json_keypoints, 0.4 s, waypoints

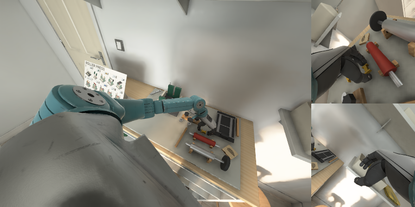R 449 -291 1183, 43 20 -88, 80 37 47, 40, tips 15 19 124, 24 74 126, 6 74 125. L 514 120 910, 0 0 -100, -42 91 0, 40, tips 15 -19 124, 24 -74 126, 7 -74 125. Base. Head 51 47. Camera 80 62 1502, 43 53 -73, 78 -62 0
{"right": {"points": [397.9, -314.7, 1288.4, 425.3, -302.2, 1168.3, 473.4, -279.5, 1196.8], "thumb": [15.3, 19.0, 124.4], "index": [23.6, 74.3, 125.5], "middle": [6.1, 74.3, 125.2]}, "left": {"points": [513.9, 120.9, 1029.9, 501.4, 147.7, 909.8, 526.6, 93.2, 910.0], "thumb": [15.4, -19.3, 124.3], "index": [23.7, -74.4, 125.7], "middle": [6.6, -74.2, 125.1]}, "base": [0.0, 0.0, 0.000], "head": [0.897, 0.821]}

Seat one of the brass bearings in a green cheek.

{"right": {"points": [397.8, -314.6, 1288.2, 425.2, -302.1, 1168.2, 473.2, -279.5, 1196.6], "thumb": [15.2, 18.4, 124.5], "middle": [6.0, 73.8, 125.4]}, "left": {"points": [513.8, 120.9, 1029.6, 504.1, 143.1, 909.5, 524.7, 98.6, 909.6], "thumb": [15.4, -24.3, 124.3], "index": [23.7, -68.4, 125.7], "middle": [6.6, -69.2, 125.1]}}
